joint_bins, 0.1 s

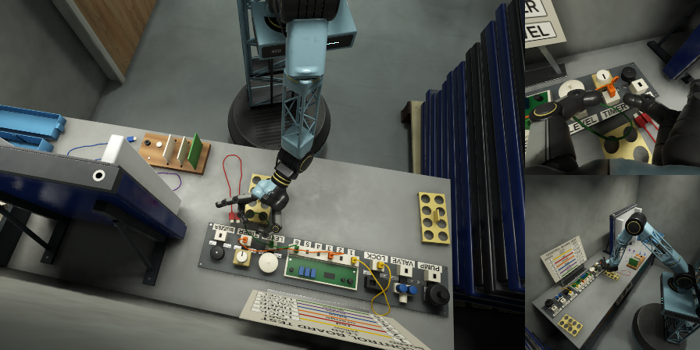R joints 7 47 -1 119 46 -48 77, 767 -240 115, 59 -61 -52, -71 -70 2, 33, tips 0 -29 158, 30 124 157, 0 27 160, -30 125 157. Torso joints 466. Base. Camera 993 -209 1140, -36 3 -93, 15 99 -3

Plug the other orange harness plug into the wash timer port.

137 128 130 133 102 126 135 55 128 128 128 128 128 128 128 128 128 128 128 128 128 128 128 128
